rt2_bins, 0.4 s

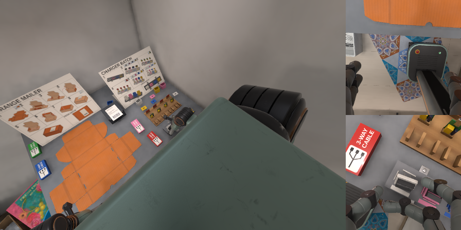R 354 -275 74, 35 7 -94, 50 -86 12, 31, tips 0 -40 145, 12 36 147, -12 -20 124. L 250 269 141, 0 0 -100, 0 -100 0, 126, tips 0 75 145, 12 -74 147, -12 -74 147. Base. Camera 99 -46 816, 36 -35 -86, -69 -72 0

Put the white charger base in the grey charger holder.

0 123 129 124 151 113 53 192 128 128 128 128 128 128 128 128 127 128 128 128 128 128 128 0 128 128 128 128 128 128 128 128 128 128 128 128
